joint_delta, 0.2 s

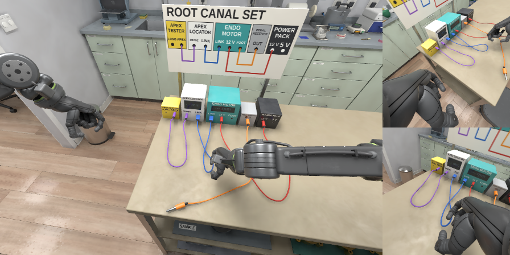R joints 85 41 -104 129 43 -59 107, 413 -11 75, -17 41 -90, 98 9 -15, 14, tips 14 21 90, 15 59 92, 6 37 62, -9 34 55, -18 33 50. L joints 113 84 -106 111 109 -77 13, 405 331 191, -45 -19 -87, -86 35 37, 18, tips 14 -18 91, 14 -61 91, 5 -36 62, -8 -33 55, -18 -33 50. Torso joints 754. Base. Head 8 46. Camera 133 12 545, 69 10 -72, 14 -99 0

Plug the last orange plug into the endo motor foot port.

R471469470547412551432499t500500500i500500500m500500500r500500500l500500500 L500500500500500500500501t499500500i500500500m500500500r500500500l500500500 E499500
